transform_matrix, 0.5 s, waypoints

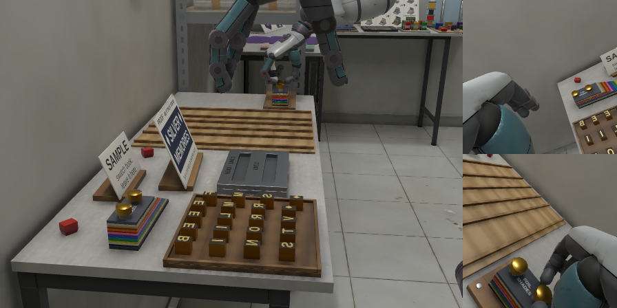R 637 -528 66, 2 0 -100, 90 43 2, 14, tips 24 33 133, 26 81 135, 9 54 93. L 580 469 292, 0 0 -100, -98 -20 0, 119, tips 22 14 152, 30 -130 154, 6 -130 154. Base. Camera 545 1114 415, 14 -93 -34, -99 -15 0
right matrix: -0.426 0.905 0.017 0.637 0.905 0.426 0.004 -0.528 -0.003 0.017 -1.000 0.066; gripper: 0.014; thumb: 0.024 0.033 0.133; index: 0.026 0.081 0.135; middle: 0.009 0.054 0.093
left matrix: 0.198 -0.980 -0.002 0.580 -0.980 -0.198 -0.004 0.469 0.003 0.003 -1.000 0.292; gripper: 0.119; thumb: 0.022 0.014 0.152; index: 0.030 -0.130 0.154; middle: 0.006 -0.130 0.154
base: 0.000 0.000 0.000

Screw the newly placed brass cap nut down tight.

right matrix: -0.458 0.889 0.015 0.637 0.889 0.458 0.008 -0.529 0.000 0.017 -1.000 0.066; gripper: 0.010; thumb: 0.024 0.034 0.133; index: 0.027 0.073 0.135; middle: 0.009 0.055 0.093
left matrix: 0.191 -0.982 -0.002 0.580 -0.982 -0.191 -0.006 0.468 0.005 0.003 -1.000 0.291
base: 0.001 0.000 0.000
